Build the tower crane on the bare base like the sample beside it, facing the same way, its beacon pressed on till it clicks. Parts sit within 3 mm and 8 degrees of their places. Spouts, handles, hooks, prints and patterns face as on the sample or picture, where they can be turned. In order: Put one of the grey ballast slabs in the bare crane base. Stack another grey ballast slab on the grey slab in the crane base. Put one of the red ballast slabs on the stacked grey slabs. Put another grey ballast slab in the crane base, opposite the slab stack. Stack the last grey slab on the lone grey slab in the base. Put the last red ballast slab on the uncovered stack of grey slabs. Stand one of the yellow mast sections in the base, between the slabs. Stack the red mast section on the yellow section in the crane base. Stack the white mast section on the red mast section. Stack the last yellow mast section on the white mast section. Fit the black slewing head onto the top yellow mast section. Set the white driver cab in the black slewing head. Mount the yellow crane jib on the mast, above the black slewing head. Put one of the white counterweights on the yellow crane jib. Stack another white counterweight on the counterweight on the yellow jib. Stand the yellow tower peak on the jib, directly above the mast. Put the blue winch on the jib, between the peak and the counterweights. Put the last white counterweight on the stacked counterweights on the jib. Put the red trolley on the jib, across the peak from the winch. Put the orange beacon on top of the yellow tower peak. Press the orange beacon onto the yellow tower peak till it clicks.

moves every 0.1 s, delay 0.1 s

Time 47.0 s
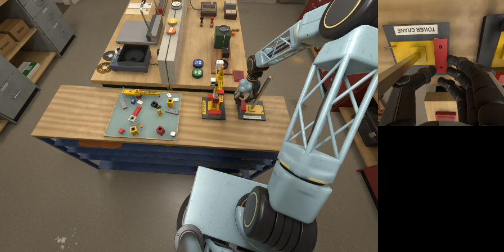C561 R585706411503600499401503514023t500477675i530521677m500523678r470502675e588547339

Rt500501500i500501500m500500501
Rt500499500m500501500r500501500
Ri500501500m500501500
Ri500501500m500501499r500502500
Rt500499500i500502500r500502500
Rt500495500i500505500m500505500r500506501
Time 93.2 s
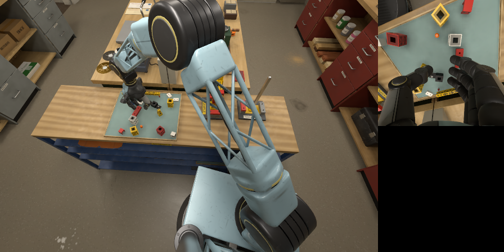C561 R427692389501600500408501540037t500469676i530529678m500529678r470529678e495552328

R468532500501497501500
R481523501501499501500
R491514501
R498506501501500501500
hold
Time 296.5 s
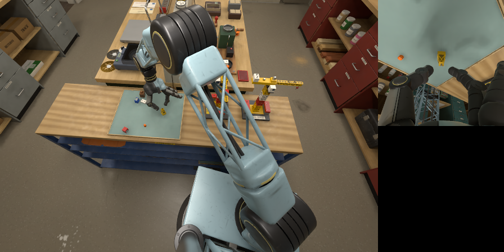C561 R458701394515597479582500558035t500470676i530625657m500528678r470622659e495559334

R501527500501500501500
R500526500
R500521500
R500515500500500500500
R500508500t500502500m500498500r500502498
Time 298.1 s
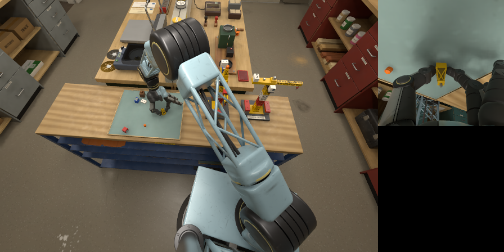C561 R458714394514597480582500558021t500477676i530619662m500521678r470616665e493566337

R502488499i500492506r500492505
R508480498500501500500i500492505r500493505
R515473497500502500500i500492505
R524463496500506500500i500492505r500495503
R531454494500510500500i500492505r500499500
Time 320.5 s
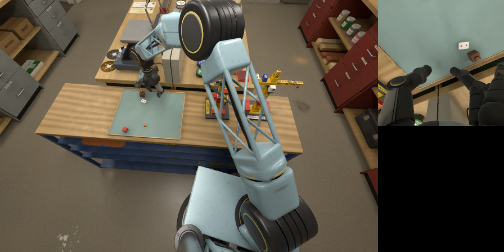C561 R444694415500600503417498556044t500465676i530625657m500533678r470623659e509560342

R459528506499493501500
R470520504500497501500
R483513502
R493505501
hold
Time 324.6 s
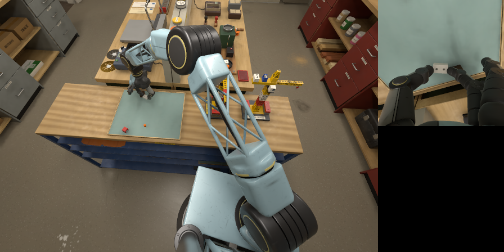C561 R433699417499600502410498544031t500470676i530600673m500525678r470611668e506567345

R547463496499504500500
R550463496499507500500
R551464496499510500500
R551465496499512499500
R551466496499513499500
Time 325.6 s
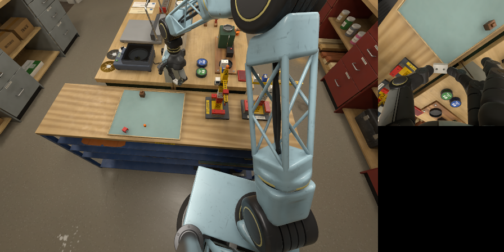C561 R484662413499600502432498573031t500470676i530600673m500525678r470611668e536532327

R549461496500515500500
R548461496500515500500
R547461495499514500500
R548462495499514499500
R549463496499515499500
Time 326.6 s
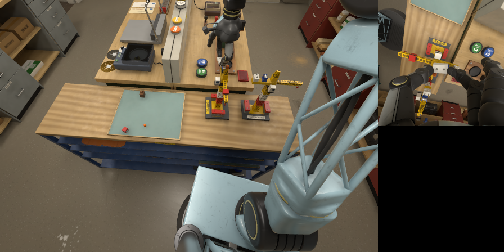C561 R543624407499600502484498599031t500470676i530600673m500525678r470611668e557511298

R560510495500514500500
R558518495500511500500
R555523495500508500500
R550524496500506499500
R542522496500504499500
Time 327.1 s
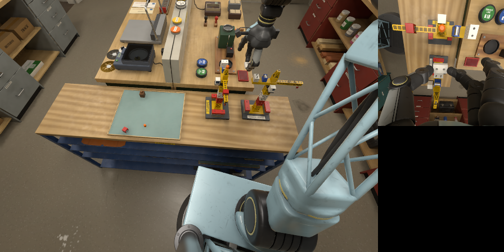C561 R572631404499600502504498600031t500470676i530600673m500525678r470611668e563512299

R528517497
R517512498
R507506499
hold
hold
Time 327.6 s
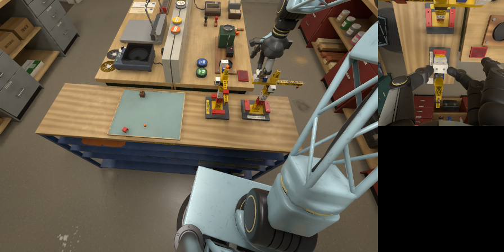C561 R586639403499600502508498600031t500470676i530600673m500525678r470611668e568514302

hold
R498500500
R496501499500500501500
R496503499
R499505500
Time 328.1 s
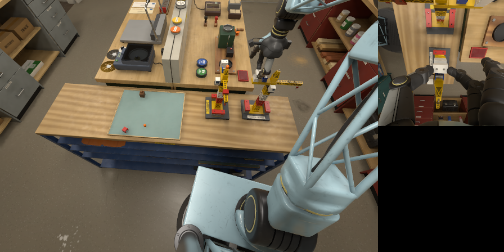C561 R584640403499600502508498600031t500470676i530600673m500525678r470611668e568514302

R500507500500499500500
R500508499
R500505499500499500500
hold
hold
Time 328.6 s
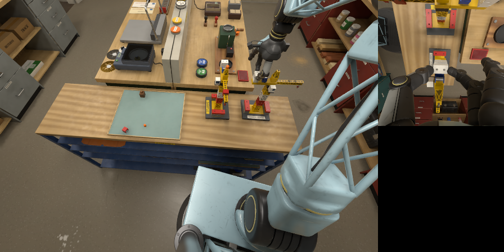C561 R584642403499600502506498600031t500471675i530600673m500525678r470611668e568514303

R500499500
R501495500
R501492500
R500491500
R500494500
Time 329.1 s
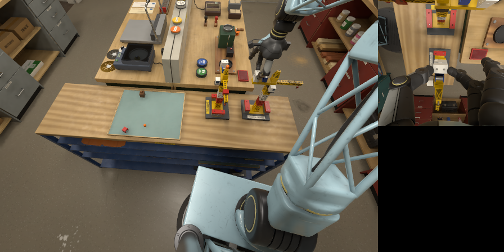C561 R584640403499600502506498600031t500470676i530600673m500525678r470611668e567514301

hold
hold
hold
R500501499
R501503499
R501505500
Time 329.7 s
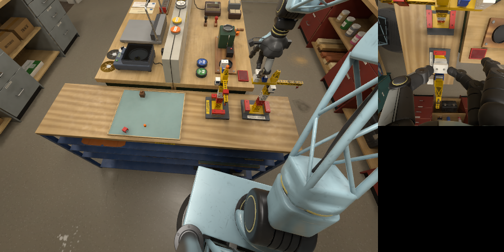C561 R584639403499600502506498600031t500470676i530600673m500525678r470611668e568514301

R501506500
R500508500
R500508499501499500500
R500505499
hold
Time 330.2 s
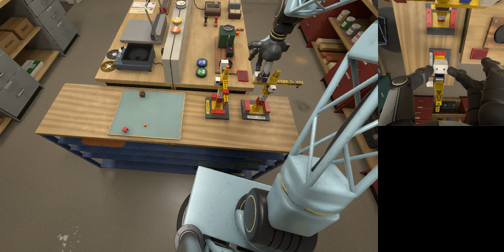C561 R585643402499600503505497600031t500470676i530600673m500525678r470611668e568514302

hold
Rt500502500m500496499
Rt500501500m500499500
Rt500499500m500501500
Rm500501500
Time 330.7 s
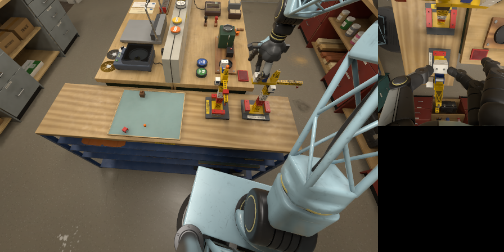C561 R585643402499600503505497600032t500470676i530600673m500525678r470611668e568514302

Rt500499500m500501500
Rt500498500m500501500
Rt500495500i500502499m500505500r500501499
Rt500493500i500513493m500508500r500507495
Rt500495500i500516490r500509493
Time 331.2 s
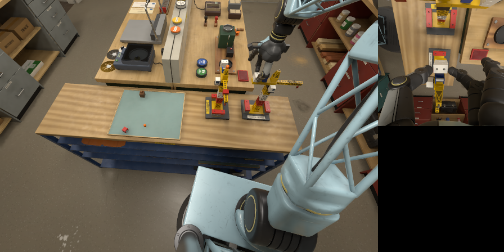C561 R585643402499600503505497600039t500467676i530601673m500529678r470611668e568514302

Ri500516489r500510492
Ri500511491r500508493
Ri500509493
R500496500i500506495
R500490499r500502498
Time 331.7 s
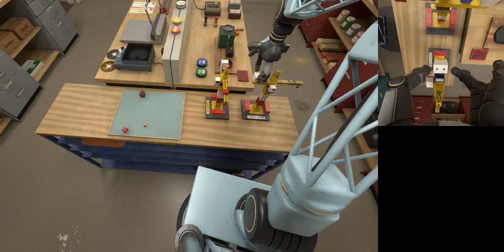C561 R585643402499600503505497600049t500463676i530622659m500535678r470623658e568514302

R498486497i500501499
R493486495i500503497
R482485490
R469482484
R457481479t500504500i500502498m500496500
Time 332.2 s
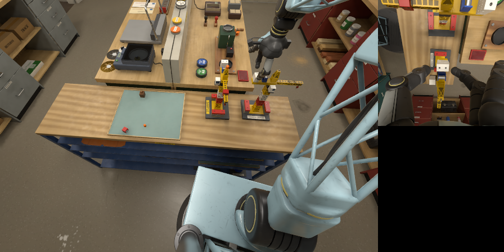C561 R581636400499600503506497600049t500463676i530622659m500535678r470624657e566512297

R450482477t500505500m500495500
R445486476499500500500t500505500m500495500
R442491477t500501500i500503497m500499500
R441498479t500504499i500502498m500494498r500497502
R441504481t500502500i500504497m500498500r500501500
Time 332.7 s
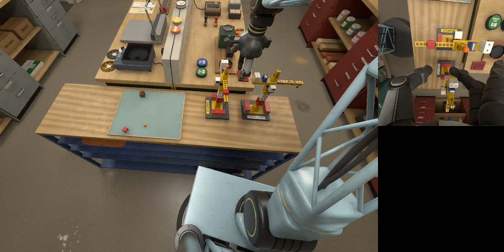C561 R550628387499600503506497600040t500467676i530621660m500530678r470624657e556505281

R442510483m500497500r500501500
R442516485500501501500t500504499i500501499m500495499r500497503
R443522488500503501500t500501500i500502498m500499500r500500501
R445526490499504500500m500501500r500500499
R446529491499505500500m500503501r500504496
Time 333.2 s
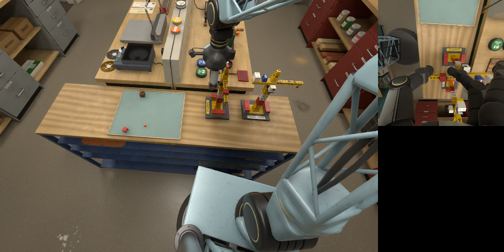C561 R518636379500600503509497600032t500470675i530623658m500525677r470621660e549507284

R446531491500505501500
R447532492500505501500
R448533493500506501500
R448534495500506501500
R449534495500506501500
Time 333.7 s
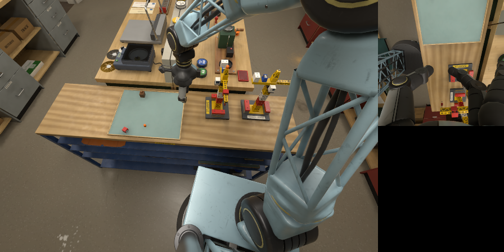C561 R491652374500600501518499598034t500470676i530625657m500528678r470625656e539512295

R449535494500506501500
R449535494500505500500
R448534494501505500500
R448533494501506501500
R448533494500506501500
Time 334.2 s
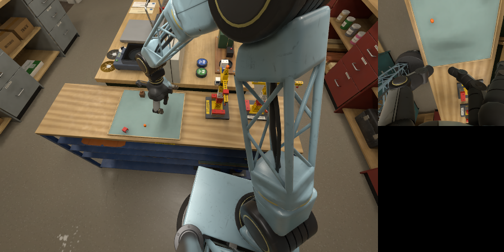C561 R463671371501600501529499596035t500470676i530625657m500528678r470625656e520523308

R448532494500506501500
R446531493500506501500
R446529492500505501500
R446529492501505501500
R445528492501505501500
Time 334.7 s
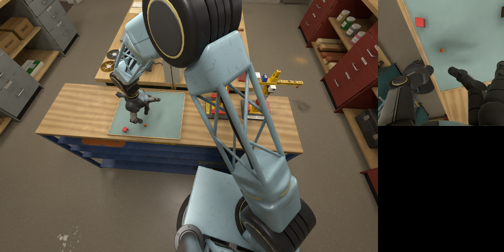C561 R431691367500600499540500591035t500470676i530625657m500528678r470625656e493542316

R447525491
R452523492500502501500
R463518494
R476512497
R488506499501500501500
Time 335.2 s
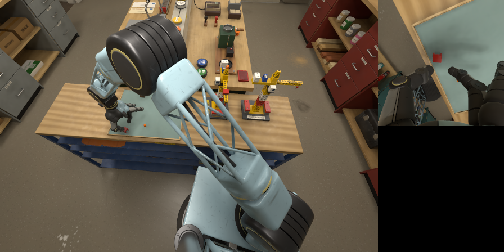C561 R407703363500600499545501589035t500470676i530625657m500528678r470625656e478556315

R496502500
hold
hold
hold
hold
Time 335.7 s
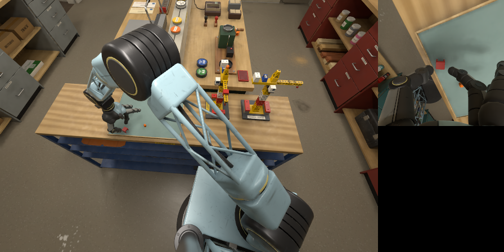C561 R403704363500600500545500589035t500470676i530625657m500528678r470625656e476558315

R501505498
R502510496500499499500
R502515497
R501516499
R501514500
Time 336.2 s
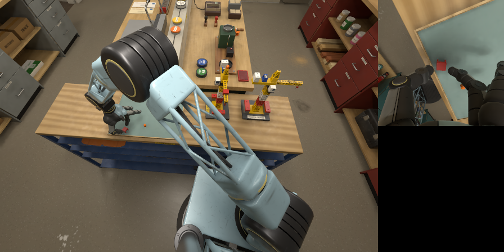C561 R404709362501600500544500590035t500470676i530625657m500528678r470625656e474561316

R500508500t500501500m500498500
R500503500t500504500m500495500
hold
Rt500504500m500495500
Rt500504500m500495500
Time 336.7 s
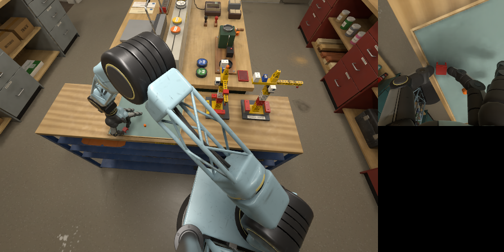C561 R404713362501600500544500590029t500472676i530625657m500524678r470625656e473563316

Rt500504500m500495500
Rt500499500m500499500
Rt500504499i500498502m500493498r500497503
Rt500508497i500493506m500487494r500493506
Rt500512496m500483493r500493506
Rt500511496i500492506r500492506
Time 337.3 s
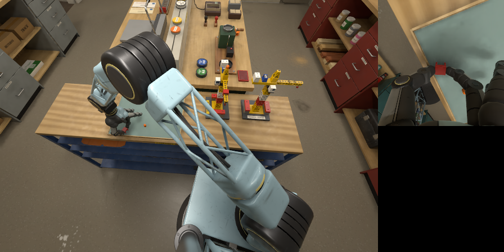C561 R404713362501600500544500590022t500475676i530621660m500520677r470621660e473563316

R501495500t500512496i500492506m500484494r500492506
R504490500i500492506r500492506
R514485502i500492505r500492505
R526482504i500492505r500492505
R541478506i500492505r500492505
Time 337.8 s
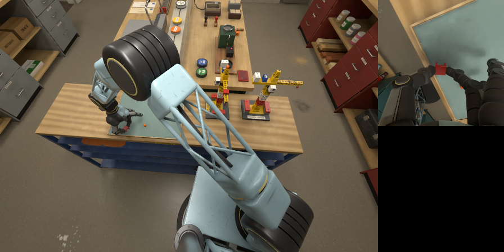C561 R410707363500600500544500590021t500476675i530608669m500520677r470608669e478556316

R552473507500499500500i500492505r500492505
R559470507500495500500i500492505r500492505
R561469507500492500500i500494503r500493504
R560469506500489499500e548466500
R560469505499488499500e549469498
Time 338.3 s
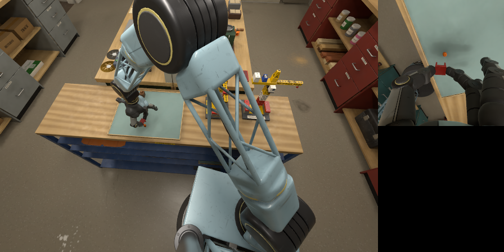C561 R441691366500600501534499594021t500476675i530598675m500520677r470598675e501536315

R561469504499488499500i500498501e548470493
R560468503499488500500
R560467502499488500500
R559467501499489499500
R558467498499492499500
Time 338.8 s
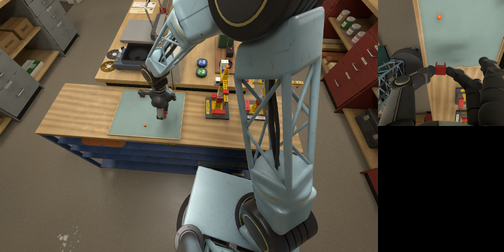C561 R473674368499600501512499599021t500476675i530596676m500520677r470597676e527520308

R558466497499495499500
R559466497
R559466497
R558467497
R559467497
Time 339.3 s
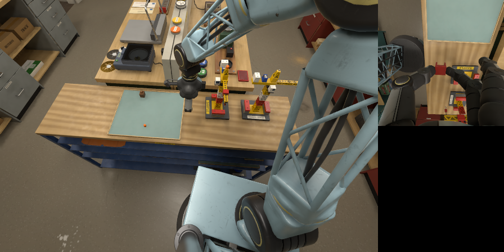C561 R506655366499600501507499600021t500476675i530596676m500520677r470597676e546508289

R560468499
R560470501
R561472503
R563474505
R563477509
